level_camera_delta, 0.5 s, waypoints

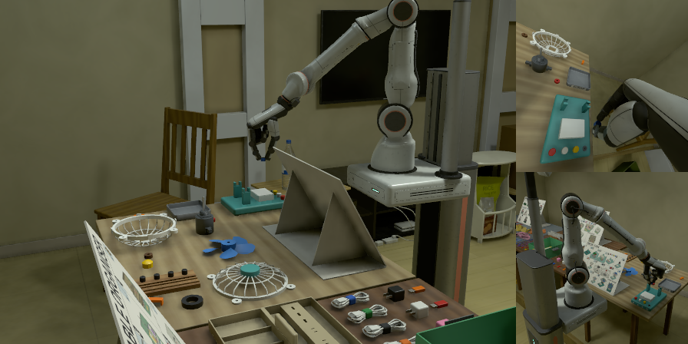R 10 448 1919, -1 100 -1, -100 -1 8, 3, tips 22 47 177, 23 80 178, 9 64 89, -15 61 80, -31 59 72. Base. Camera 631, 0 26 97, 100 1 0

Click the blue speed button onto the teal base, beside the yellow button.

R527548532500496500497t501510497i501490497m500499500r500500500l501500500 B500501500
